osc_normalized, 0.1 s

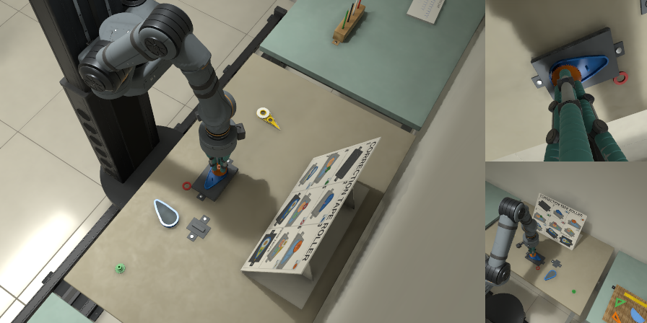R 431 -90 52, 0 1 -100, 35 -94 -1, 13. Camera 826 -633 1308, -24 41 -88, 84 54 3

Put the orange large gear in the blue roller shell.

[0.001, 0.001, -0.020, 0.000, 0.000, 0.000, 0.85]
